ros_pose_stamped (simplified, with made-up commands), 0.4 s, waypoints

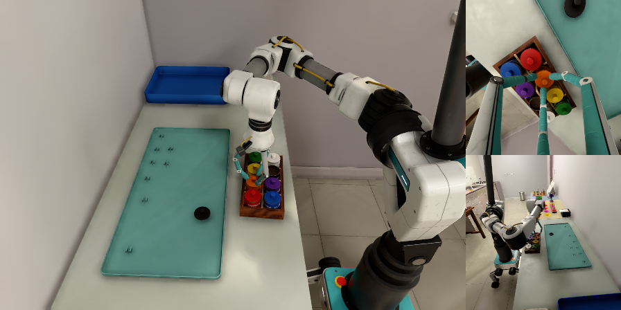R 435 -160 81, 2 -4 -100, 41 -91 4, 30, tips 0 -22 199, 19 11 200, -19 11 199. Base. Camera 482 488 753, 2 -74 -67, -100 -3 0
pose: {position: {x: 0.4353, y: -0.1596, z: 0.0805}, orientation: {x: 0.977, y: 0.212, z: 0.006, w: 0.020}}
gripper: {position: 0.0302}
thumb: {thumb_x: 0.0000, thumb_y: -0.0215, thumb_z: 0.1992}
index: {index_x: 0.0187, index_y: 0.0107, index_z: 0.1996}
middle: {middle_x: -0.0186, middle_y: 0.0106, middle_z: 0.1994}
base: {forward: 0.0000, left: 0.0000, turn_left: 0.000}

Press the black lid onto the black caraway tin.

pose: {position: {x: 0.5367, y: -0.1004, z: 0.1001}, orientation: {x: 0.983, y: 0.184, z: 0.001, w: 0.007}}
gripper: {position: 0.0298}
thumb: {thumb_x: 0.0000, thumb_y: -0.0216, thumb_z: 0.1991}
index: {index_x: 0.0189, index_y: 0.0106, index_z: 0.1996}
middle: {middle_x: -0.0189, middle_y: 0.0110, middle_z: 0.1993}
base: {forward: -0.0001, left: 0.0001, turn_left: 0.000}
